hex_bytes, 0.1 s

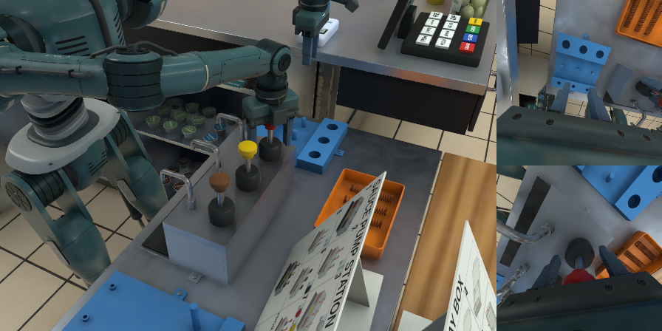R 40 612 820, 0 100 -1, 91 0 41, 72. L 142 505 1030, -1 100 -1, -42 -1 -91, 34. Base. Camera 1567, -1 63 77, 100 1 0

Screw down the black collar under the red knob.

800800800800800800516800800800800800800B04800800800
